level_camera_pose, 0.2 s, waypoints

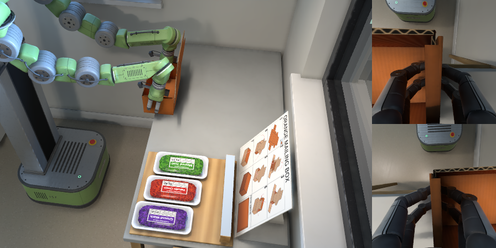R -136 1287 1232, -21 98 2, 14 1 99, 4, tips 18 -7 144, 18 13 143, -18 14 143, -18 -6 144. L -96 1306 1487, -15 99 6, 13 -4 99, 3, tips 18 4 145, 18 -14 144, -18 -14 143, -18 5 145. Base. Camera 2104, 1 75 66, 100 -1 0
R466822558479598502514501599004t500500500i500500500m500500500r500500500 L476826622485599506513496599003t500500500i500500500m500500500r500500500 B500500500

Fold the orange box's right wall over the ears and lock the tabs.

R467822559480598502514500599000t500511494i500490497m500493498r500520490 L475830622480598506514496599000t500479487i500531483m500528485r500469478
